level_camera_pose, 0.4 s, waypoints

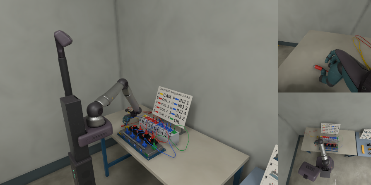R -195 878 1577, -45 87 -21, -43 0 91, 13, tips 17 27 106, 18 67 108, 6 43 74, -10 40 66, -21 39 60. Base. Camera 903, -1 32 95, 100 4 0
R451719644455587479457500591013t500500500i500500500m500500500r500500500l500500500 B500500500

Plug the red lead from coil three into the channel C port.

R447726642455587479459500591013t500500499i500500499m500500501r500500498l501500500
